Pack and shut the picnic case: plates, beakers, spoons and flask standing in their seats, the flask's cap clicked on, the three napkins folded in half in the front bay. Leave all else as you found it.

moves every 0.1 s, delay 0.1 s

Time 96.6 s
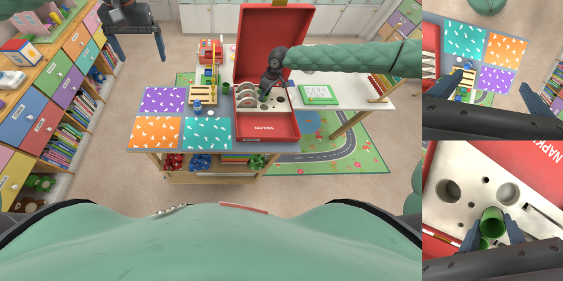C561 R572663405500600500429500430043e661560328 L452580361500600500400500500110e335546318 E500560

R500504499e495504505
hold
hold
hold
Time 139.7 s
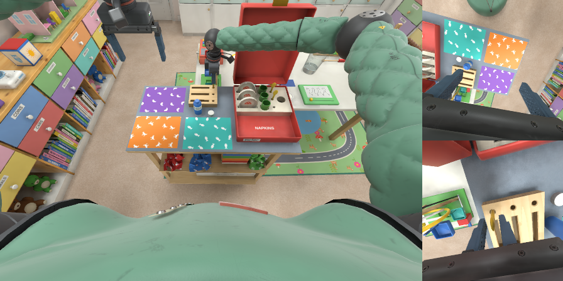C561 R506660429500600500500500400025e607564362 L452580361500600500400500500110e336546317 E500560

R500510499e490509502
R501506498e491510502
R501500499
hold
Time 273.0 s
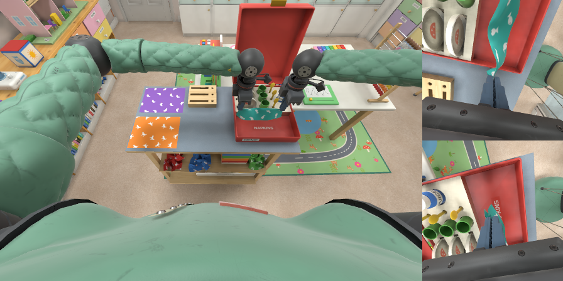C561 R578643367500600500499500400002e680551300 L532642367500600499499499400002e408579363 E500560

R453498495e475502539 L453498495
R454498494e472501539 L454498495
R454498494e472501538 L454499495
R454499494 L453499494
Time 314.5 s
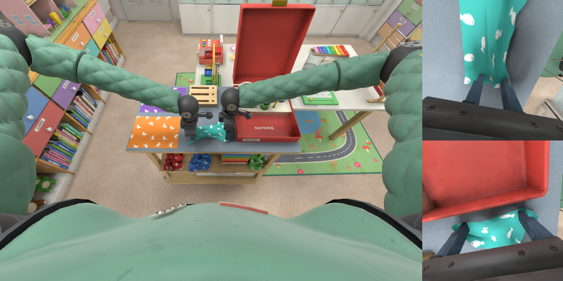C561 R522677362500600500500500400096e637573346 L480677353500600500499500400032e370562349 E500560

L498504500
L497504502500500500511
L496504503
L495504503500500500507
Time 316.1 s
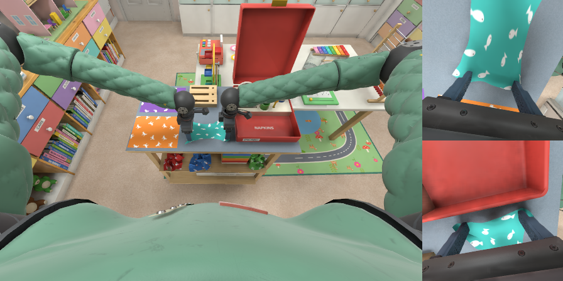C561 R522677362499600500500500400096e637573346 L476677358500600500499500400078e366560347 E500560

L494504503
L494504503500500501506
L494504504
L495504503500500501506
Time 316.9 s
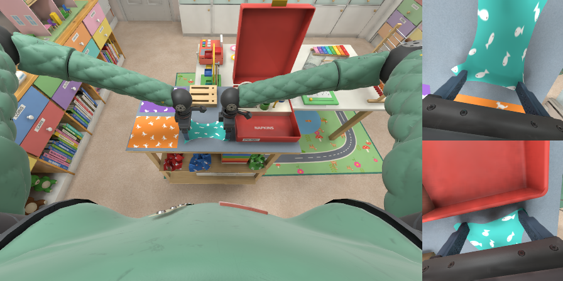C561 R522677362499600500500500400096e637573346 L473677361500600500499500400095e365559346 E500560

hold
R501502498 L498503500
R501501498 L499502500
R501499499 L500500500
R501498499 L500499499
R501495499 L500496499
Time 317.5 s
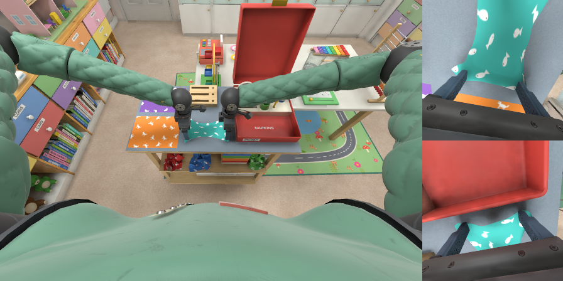C561 R522677362499600500500500400096e638573346 L473677362500600500499500400095e365559345 E500560

R500492498e496494503 L501493498
R500487498e499492502 L501487498
R500483497500500500474 L500483498500500500474
R500483494 L500482494
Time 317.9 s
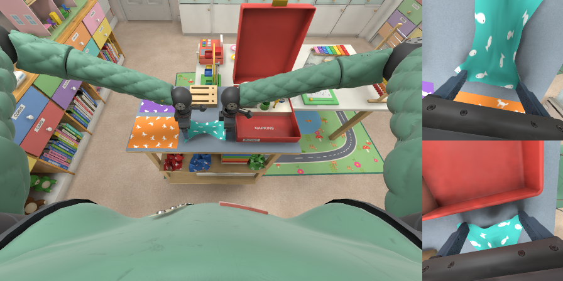C561 R522674361500600500500500400096e638571345 L473675361500600500499500400096e364557345 E500560

R499484490500500500460 L500484489500500500460
R499489481500500500463 L500489481500500500467e499497499
R500494475 L500494475e499500499
R500498481 L500497482e500501500
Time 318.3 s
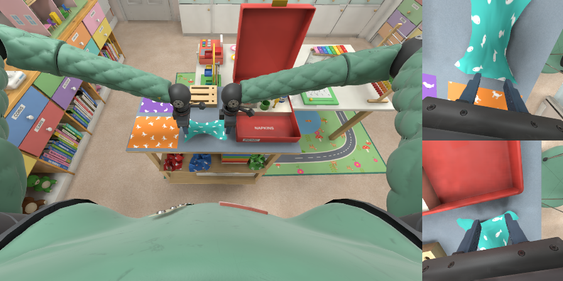C561 R522668357499600500499500400040e640568345 L473668357500600500499500400040e362554343 E500560

hold
hold
hold
hold
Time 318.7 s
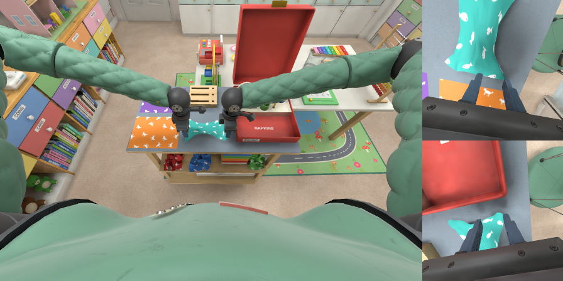C561 R522668353500600500499500400041e640569345 L473668353500600500499500400040e362554343 E500560

hold
R502494500 L505499500
R504490503 L510499502
R507485505 L516499505
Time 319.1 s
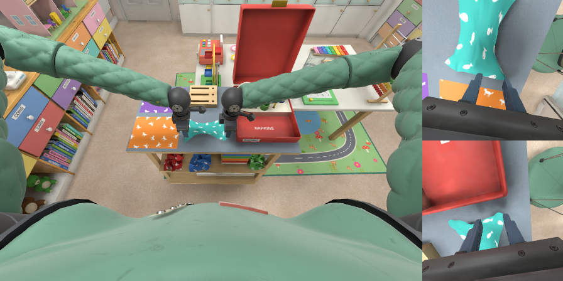C561 R522668353500600500499500400041e640569344 L474668353500600500499500400040e363555344 E500560

R509482507 L519498507
R512480508501500499500 L522498507
R514482508 L523498507
R517487507 L523498508
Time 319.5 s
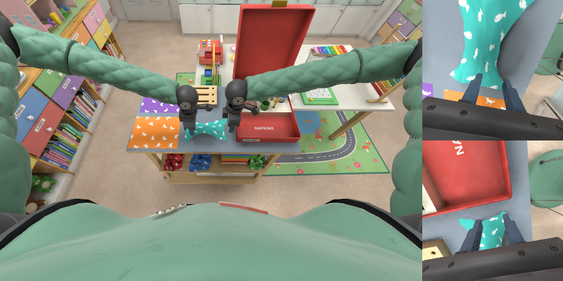C561 R526661356500600500499500400041e644564342 L481668356500600500499500400040e369556348 E500560

R521491507 L523497508
R522494506 L522497508
R520497504 L519498506e521502511
R515498503e510499492 L515499505
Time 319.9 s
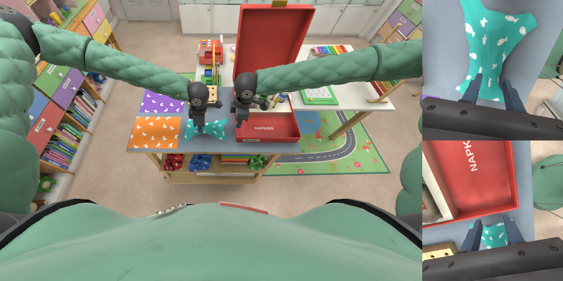C561 R534657359500600501500501400041e651561337 L491668359500600500499500400040e378557353 E500560

R510498502e505497496 L510498503
L504498502
R501499499 L500500499
hold
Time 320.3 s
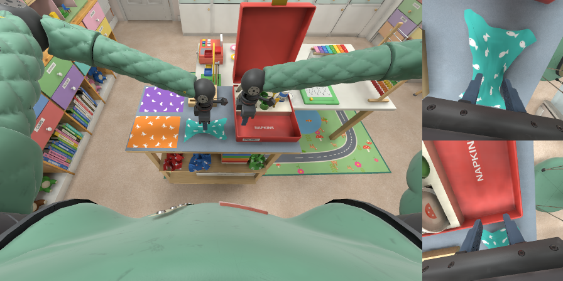C561 R539655361500600501499501400041e654558334 L495666361500600500499500400040e382555356 E500560

hold
hold
hold
R498499499
hold
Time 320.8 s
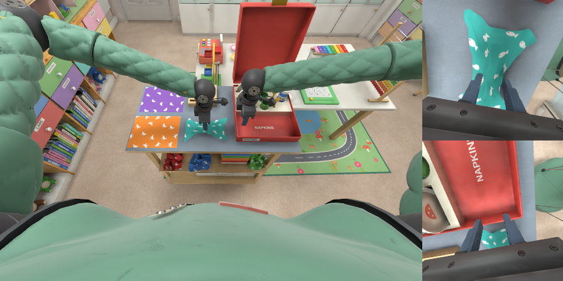C561 R539655361500600501499501400041e655558333 L495666361500600500499500400040e383555356 E500560

R498499499
hold
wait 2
L499502502501500500497
L499506505
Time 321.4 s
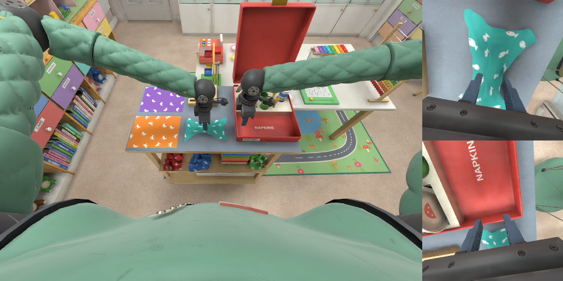C561 R539655361500600501499501400041e654558334 L495666361500600500499500400040e383555356 E500560

L499510508
L498512510500500500490
L498510508
L499508506
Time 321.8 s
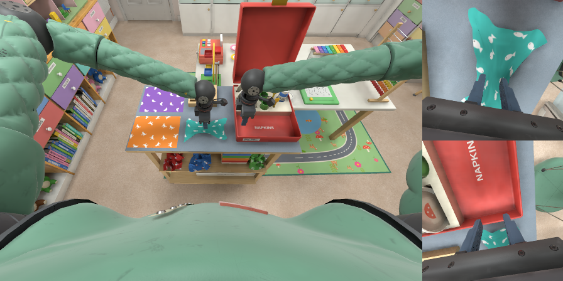C561 R539655361500600501499501400041e654558334 L495670365500600500499500400027e383558356 E500560

L499507502
L499508500
L499508499
L500507499
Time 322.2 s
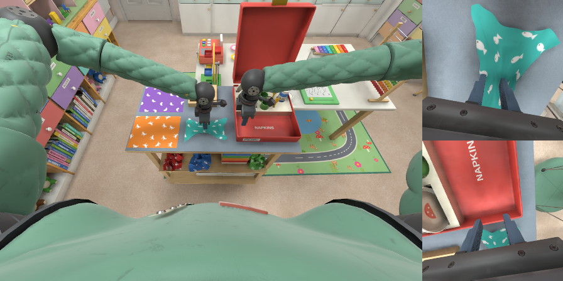C561 R539655361500600501499501400041e654558334 L495674366500600500499500400027e384560356 E500560

L500505499
L499503500
hold
R499499499 L499503500500500500505
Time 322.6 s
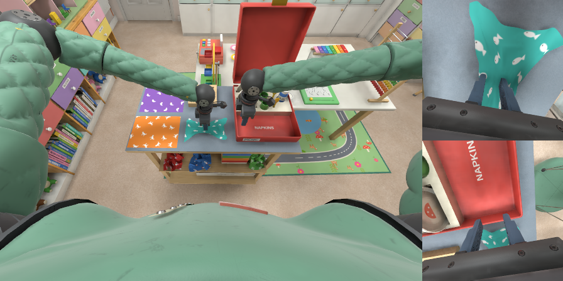C561 R539655361500600501499501400041e654558334 L495676367500600500499500400027e385562357 E500560

hold
L499503502500499500508
L499503502
L499503502501500500505
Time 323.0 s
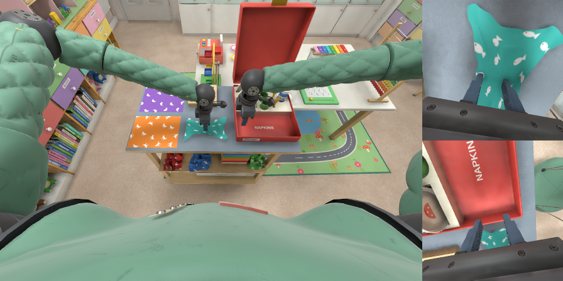C561 R539655361500600501499501400041e654558334 L495676367500600500499500400037e385562357 E500560

L498503502
L498503502500500500505
L498503503
L499503502501500500506
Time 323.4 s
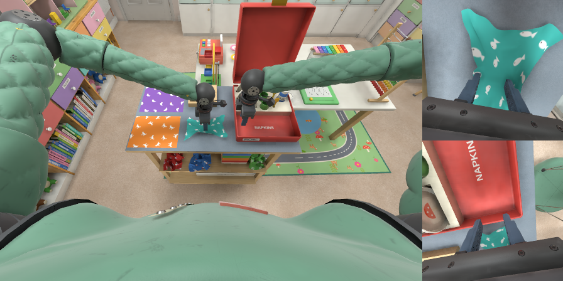C561 R539655361500600501499501400041e654558334 L495676369500600500499500400047e385562357 E500560

L499503502
L499503502500500500505
L499503503
L498503503501500500505
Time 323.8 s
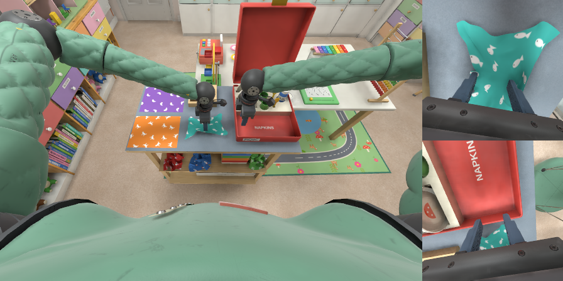C561 R539655361500600501499501400041e654558334 L495676370500600500499500400058e385562357 E500560

L498503503
L498503502500500500505
L498503502
L499503502501499500506
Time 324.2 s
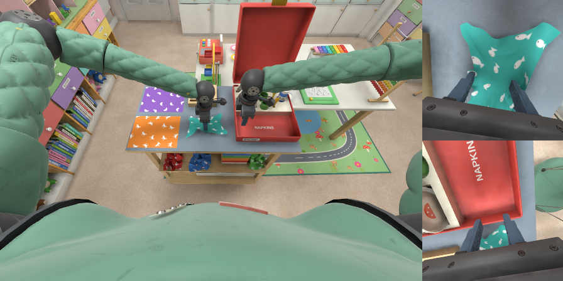C561 R539655361500600501499501400041e654558334 L495676371500600500499500400068e385562357 E500560

L499503503
L499503502500500500500
hold
hold
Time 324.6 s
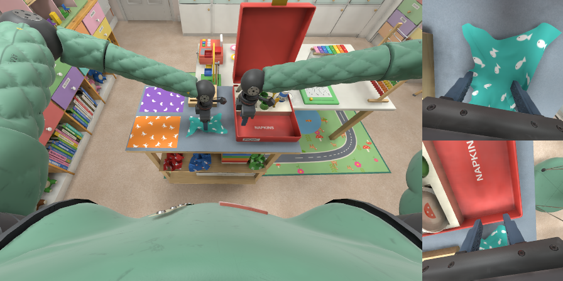C561 R539655361500600501499501400041e654558334 L495676373500600500499500400073e385562357 E500560

hold
L498503500500500500504
L498503501500500500508
L498503502
L499503502500500500510
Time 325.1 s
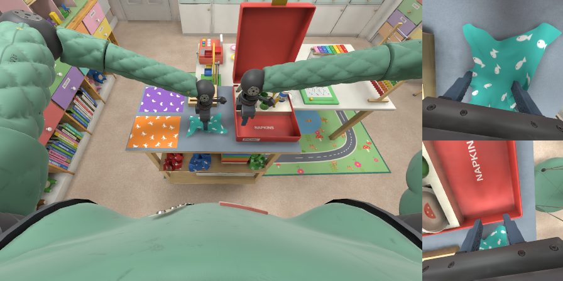C561 R539655361500600501499501400041e654558334 L495676373500600500499500400081e385562357 E500560

L499503502
L499503502501500500504
L498503502
L498503501500500500505
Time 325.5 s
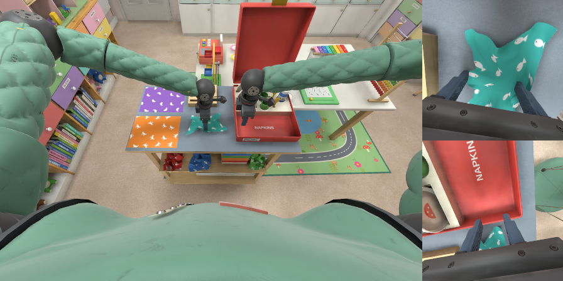C561 R539655361500600501499501400041e654558334 L495676374500600500499500400090e385562357 E500560

L498503502
L499503501501500500504e504501502
L499503502
hold
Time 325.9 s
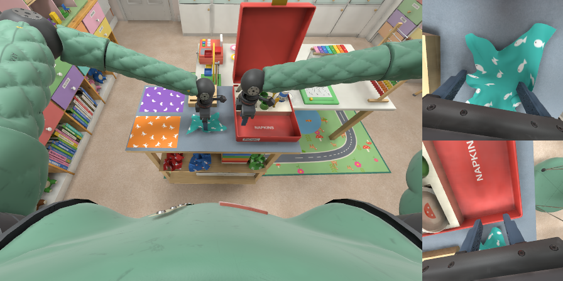C561 R539655361500600501499501400041e654558334 L495676375500600500499500400097e386561357 E500560

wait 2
L499502500
L499500500
L499498500
L499496499
L499490499
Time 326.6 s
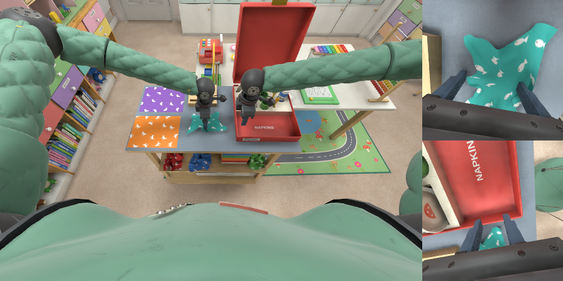C561 R539655361500600501499501400041e654558334 L495676376500600500499500400098e386561357 E500560

L499484499
L499480499
L499479498
L499485499
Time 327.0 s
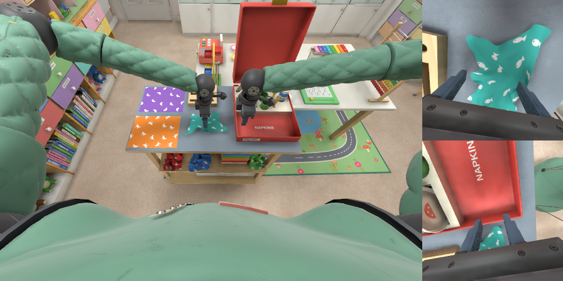C561 R539655360500600501499501400041e654558334 L495671375500600501499501400098e384558357 E500560

hold
hold
hold
hold
R496499500 L494497497500500500496
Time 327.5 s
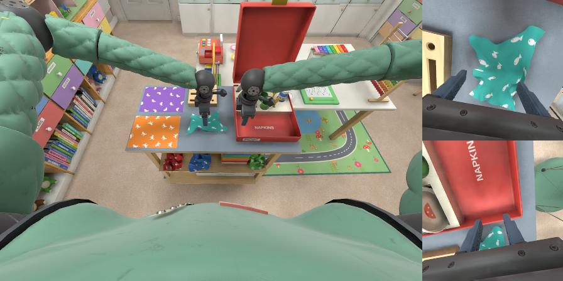C561 R539655361500600501499501400041e654558334 L495667375500600501499501400098e384556356 E500560

R493500501500500500503 L488496496500500500486
R490501503 L480495495
R488502504500500500505 L474494494500499500477e481497490
R485502505 L470493492e478493488
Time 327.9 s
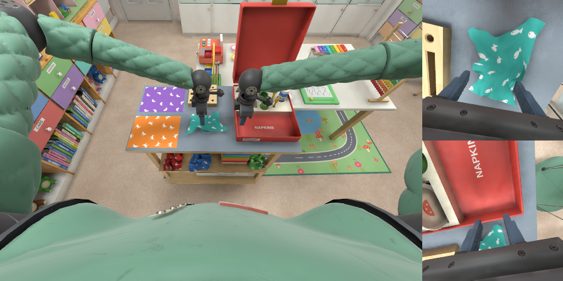C561 R536656361500600500500500400044e652559336 L490666374500600501499501400084e379555354 E500560

R482503506 L468493492499500500489
R482503507 L468493492
R482503507500500500504 L469493492500500500491
R485502505 L471493492
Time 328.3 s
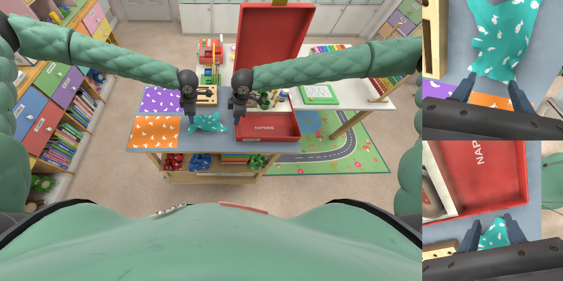C561 R530658364500600500500500400046e646561341 L478664371500600500500500400063e368552347 E500560

R488502504 L473494493500500500496
R492501503 L481495494
R494500502 L487496496e492497494
hold
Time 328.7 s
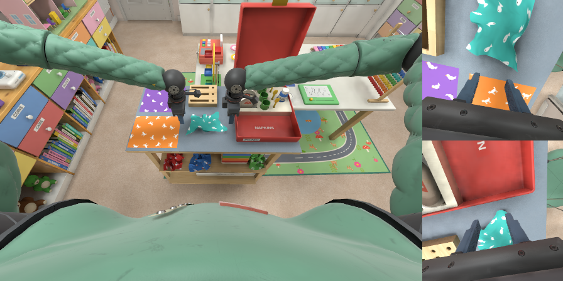C561 R525659367500600500499500400050e642562344 L467662369500600500500500400050e358550340 E500560

L499498499
R501500499
L500499499
hold
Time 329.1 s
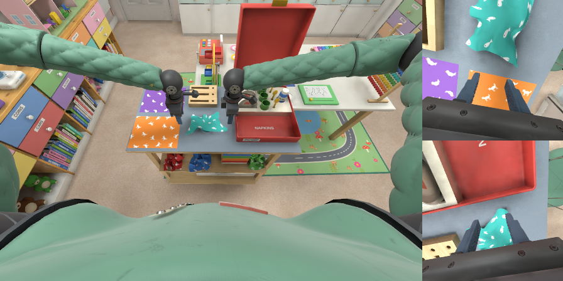C561 R524660367500600500500500400050e641563345 L466662368500600500500500400050e357550339 E500560

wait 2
R501498499
hold
R501499499
hold
